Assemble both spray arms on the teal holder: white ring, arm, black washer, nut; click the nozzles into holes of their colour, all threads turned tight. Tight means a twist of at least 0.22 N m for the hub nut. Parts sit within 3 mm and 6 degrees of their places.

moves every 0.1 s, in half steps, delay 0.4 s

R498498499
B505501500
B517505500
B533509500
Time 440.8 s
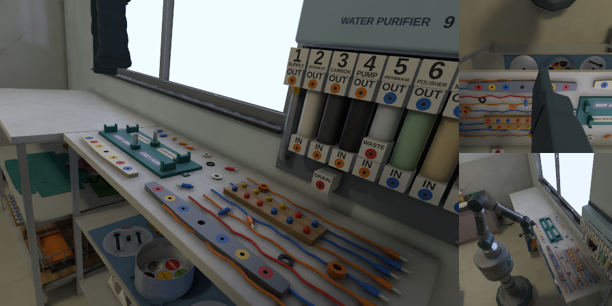C520 R453510351500600501452499588090e384391317

B545513500
B549514500
B546513500
B536510500
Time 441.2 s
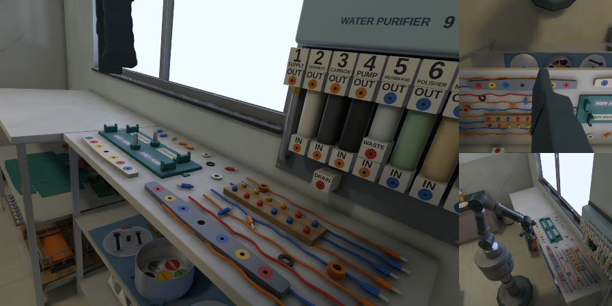C520 R458510355500600501452499588090e389391322

B520505500
hold
hold
hold
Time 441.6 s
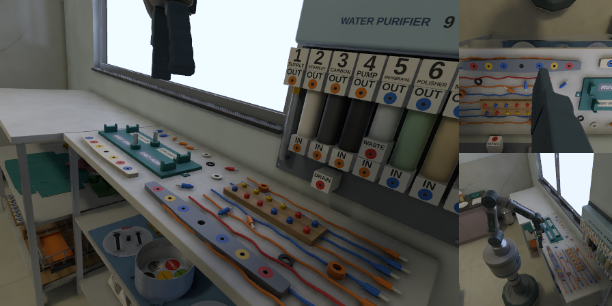C520 R473510370499600500452499588090e402391335

hold
hold
hold
hold
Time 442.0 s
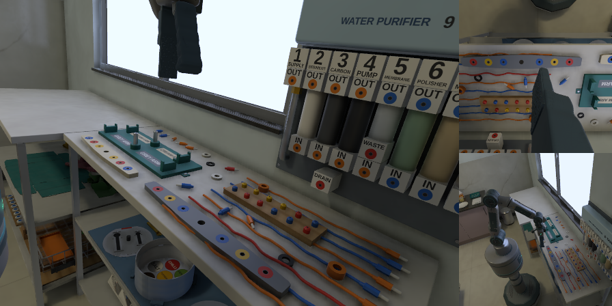C520 R472509370500600501452499588090e403391336

hold
hold
R500498504500500500460
R509502530500498500460
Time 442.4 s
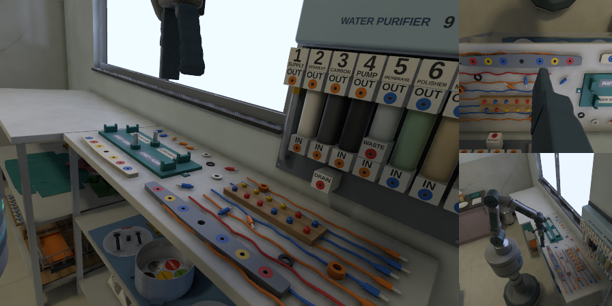C520 R473510371500600501452499588090e404391336

R519506561502496501460
R531510595502492501460
R538514618503490502480
R541518628506486501500
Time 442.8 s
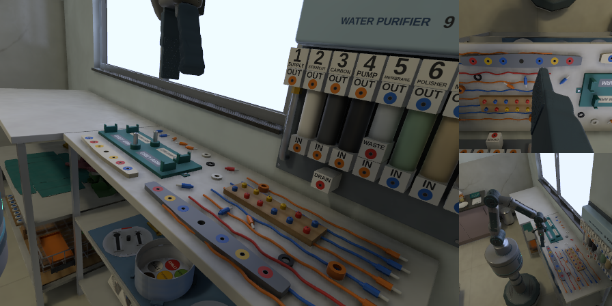C520 R474510373500600501452499588086e405391337

R543520629506486501500
R541522629506484502500
R541526629506484502500
R540530627506484502500
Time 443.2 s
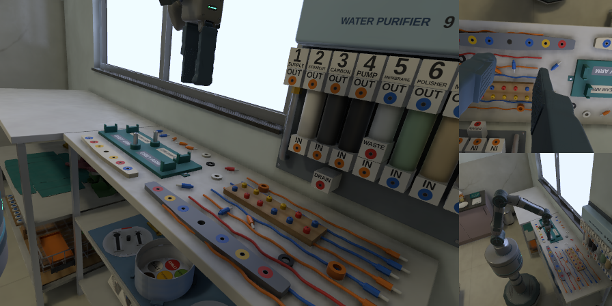C520 R481513392498600502447498585044e414395346

R542536624508484503500
R540546620508486503500
R538554609506488502500
R526558580504492501500
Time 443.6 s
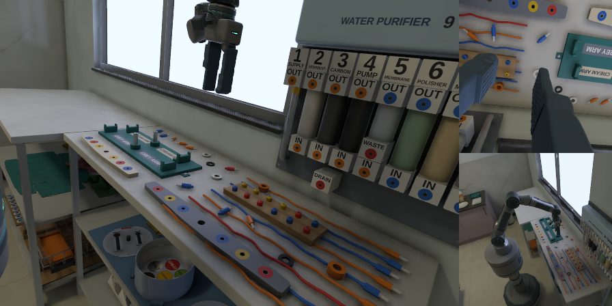C520 R489518419496600504438494578044e427406361

R514552547503494500500
R505530518
hold
R501496496
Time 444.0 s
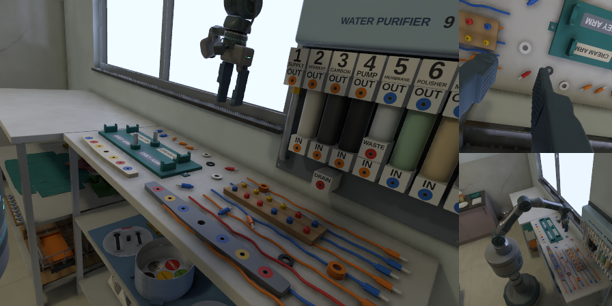C520 R497529443492600506431490571044e438423378

hold
hold
hold
R498496496
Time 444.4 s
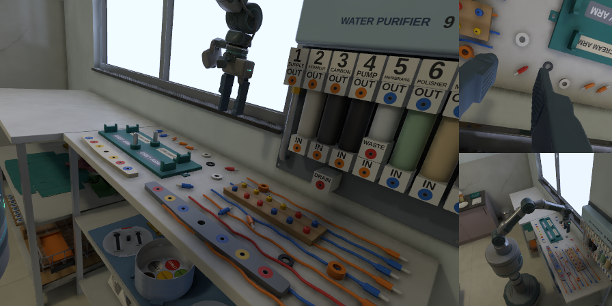C520 R499534448492599507429490570044e441430383

R498494493
hold
hold
hold
R499498499
